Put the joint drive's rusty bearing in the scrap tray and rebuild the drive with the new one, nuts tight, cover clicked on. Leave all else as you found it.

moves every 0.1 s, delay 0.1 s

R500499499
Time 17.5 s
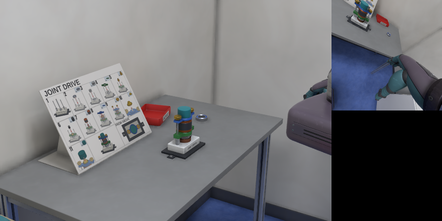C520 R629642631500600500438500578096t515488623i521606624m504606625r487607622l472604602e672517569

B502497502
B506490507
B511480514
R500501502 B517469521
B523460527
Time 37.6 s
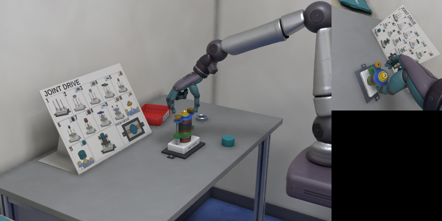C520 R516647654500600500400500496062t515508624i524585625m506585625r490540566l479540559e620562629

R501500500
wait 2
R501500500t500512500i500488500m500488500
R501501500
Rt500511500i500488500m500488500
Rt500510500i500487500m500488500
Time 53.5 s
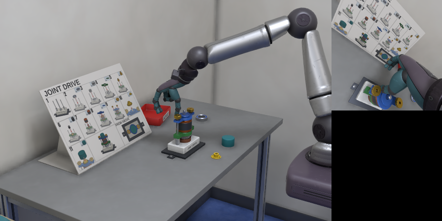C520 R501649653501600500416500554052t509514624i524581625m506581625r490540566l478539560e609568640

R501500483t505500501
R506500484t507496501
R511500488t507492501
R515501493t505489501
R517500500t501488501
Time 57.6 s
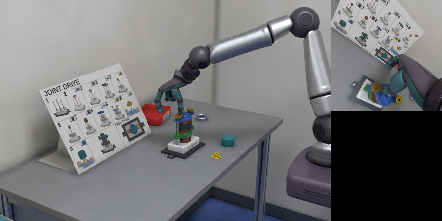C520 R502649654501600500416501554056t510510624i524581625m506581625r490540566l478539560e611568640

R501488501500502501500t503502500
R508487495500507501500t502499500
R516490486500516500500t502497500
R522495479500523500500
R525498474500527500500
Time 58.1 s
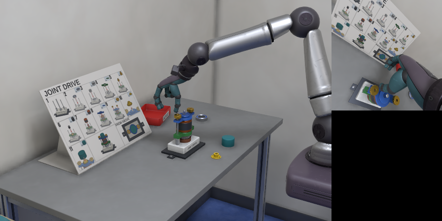C520 R502645653500600500420500560052t514514624i524581625m506581625r490540566l478539560e611567637

R523500477500529500500
R517502484500529500500
R510504492500532499500e481503495
R504507497500538499500e469510503
R502508499500541499500e462513505
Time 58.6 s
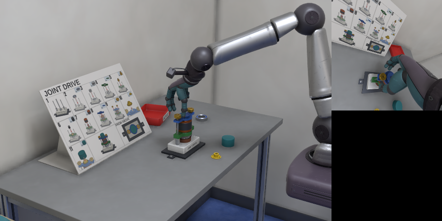C520 R510645644500600500450500587053t515513624i524581625m506581625r490540566l478539560e610563626

R501507500501538500500e464514503
R501505500501528500500
R502503500501516500500
hold
hold
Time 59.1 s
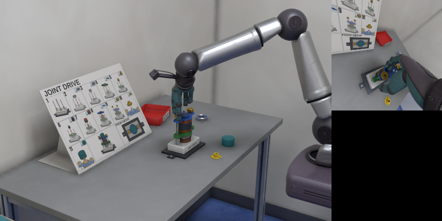C520 R510648644500600500495500600053t515513624i524581625m506581625r490540566l478539560e598567628

hold
R501500501t500505500i500495500m500495500
Rt500512500i500488500m500488500
Rt500512500m500488500
Rt500511500i500489500m500488500
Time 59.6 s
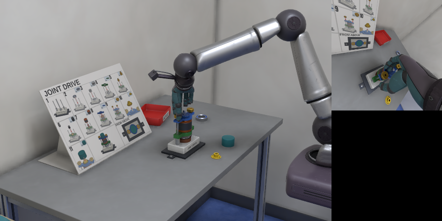C520 R510648644500600500496500600038t515520624i524573625m506573625r490540566l478539560e597568628

Rt500510500i500490500m500495500
Rt500508500i500496500m500495500
Rt500503500i500496500m500496500
Rt500502499i500499499m500498499
Rt501506498i499496499m500497498r500500498l501500498
R501500500500497500500i499497499r500500497
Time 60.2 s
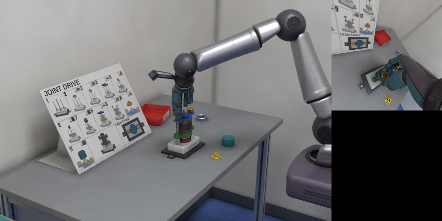C520 R510648644500600500496500600020t515528625i524564625m506564625r490540566l478539560e597568628

R501500500500478500500t501508498i499496499m500496499l501501497
R501499500499456500500r500500497l501500497
R502499500499438500500r500500497e550484502
R502499500500431500500t500507498m500497499l500500498
R502500500500431501500t500508498i500496499r500500497l500500498e545496520
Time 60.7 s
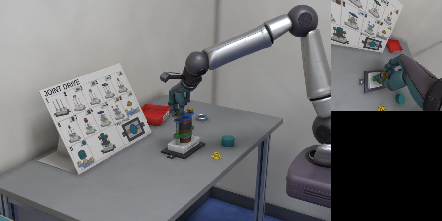C520 R510649644501600499451501587019t515529624i523563625m506563625r490540561l479539555e606564628

R501500500500432501500t500510498i500495499m500496499l500500498
R501500500499433501500t501510497m500495498r500501497l500501498e531527571
R501499500499433501500l500501498
R501498501499433502500e515573608
R501498501498432502500r500501499l500501499
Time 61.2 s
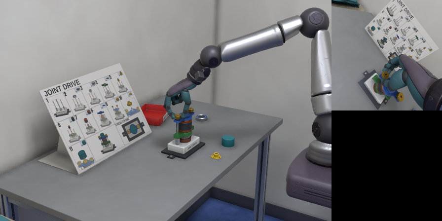C520 R510649644502600501400502509018t515530624i524562625m506563625r490541558l479540552e621569646

R501498501498431501500
R501498500498430501500
R501499499499429500500r499501499l500501499
R501500499499428500500e437562515
R501501499499428499500
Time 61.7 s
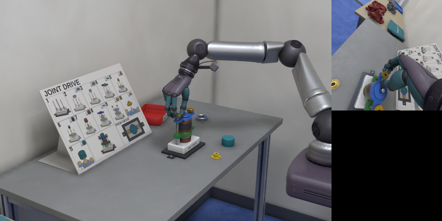C520 R510648645500600501437501423018t515530624i524563625m506563625r490542556l478542551e614603678

R501501499499428499500
R502499499499442499500
R502497498499464499500
R502496499
hold
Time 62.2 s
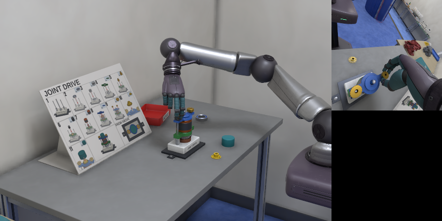C520 R510648644499600500512500401018t515530624i524563625m506563625r490542556l478542551e590616674

Rt500507499i499496499m500497500r500501500
hold
Rm500497499
Rt501507498
R501498500
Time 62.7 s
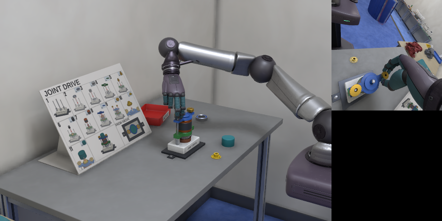C520 R510648644500600500514500401019t515529624i524562625m506563625r490543556l478542551e588616673

R501493500e497502499
R503487501500501500500
R507481505500507500500
R512479512500515500500
R518482520500525500500
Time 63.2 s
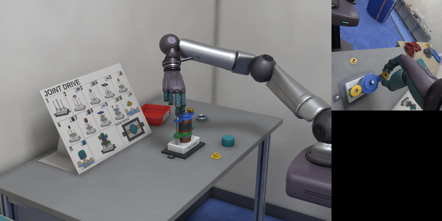C520 R511644645500600500510500401019t515529624i524563625m506563625r490543556l478542551e589615673

R524489526500532500500
R527497530500537500500
R529502532500539500500e568490517
R529505532500540500500e569492513
R529507532500540500500
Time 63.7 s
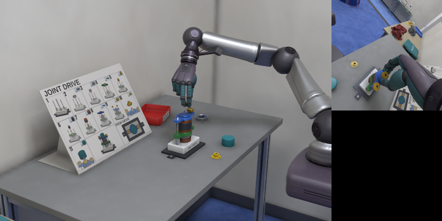C520 R521641656500600500464500407019t515529624i524563625m506563625r490543556l478542551e610609680

R529507532500540500500
R529508532500539501500
R529508532500539501500
R528510531500539500500e556481484
R528515530500539500500e551481481
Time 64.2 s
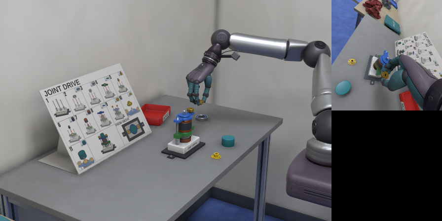C520 R532644670500600500419500441019t515529624i524563625m506563625r490543556l478542551e637604680

R526523529500537500500
R524535526500533500500
R520545522501528500500
R515553516501520500500t502508498m500496498
R511554510501514500500t502509498i499495498
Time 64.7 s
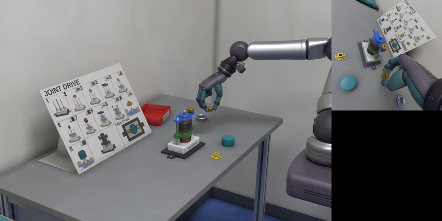C520 R542657681501600500401501486019t515529624i524563625m506563625r490543556l478542551e654597672

R507551506500508501500t502511497i499494498m500495498e501507504
R504545502500505501500e498510507
R502537501e497511508
R501529499e496509507
R501521500
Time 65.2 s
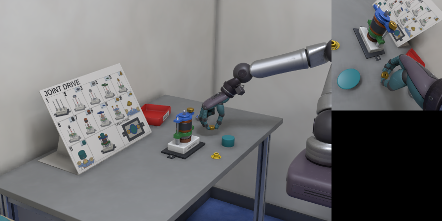C520 R544677683500600500400500496018t516530624i524562625m507563625r490543556l478542551e655599673

R501513499
R501507499
hold
hold
hold
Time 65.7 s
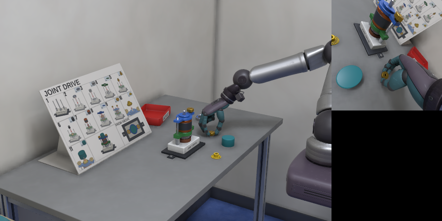C520 R544682683500600500400500496018t516530624i524562625m507563625r490543556l478542551e654600674

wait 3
R500498498t500510498
hold
hold
R500499499
hold
hold
Ri499495499m499496499
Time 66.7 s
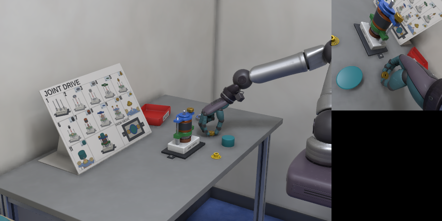C520 R544681683500600500400500496018t515529624i524562625m507563625r490543556l478542551e654600674

Rt501505499i499498500m500498500
Rt500499500i500501500m501500500
R501498499t500497500i500502500m501502500
Rt500496500i500504500m500504500
Rt500490500i500511500m499511500r500499502l500499502
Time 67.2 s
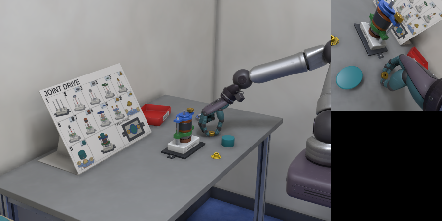C520 R544681683500600500400500496022t515527625i524564625m507564625r490543556l478542551e654600674

Rt500492500r500497504
Rr500497505l501498506
Rr500499506l501499503
Rr500500504l501498504
Rr500501503l501499503
